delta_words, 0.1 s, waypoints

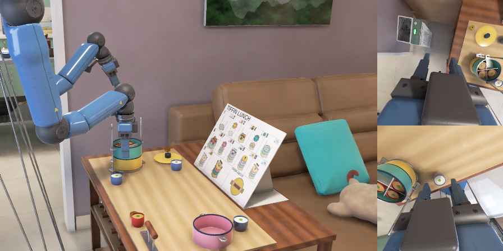R -218 595 1507, 0 100 1, 14 1 -99, 54. L -311 431 1902, 31 90 31, 42 17 -89, 51. Base. Camera 1539, 1 31 95, 100 -3 0

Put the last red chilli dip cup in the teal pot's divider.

R right 35 down 24 near 145 tipaway 0 L right 0 ccw 1 B500500500
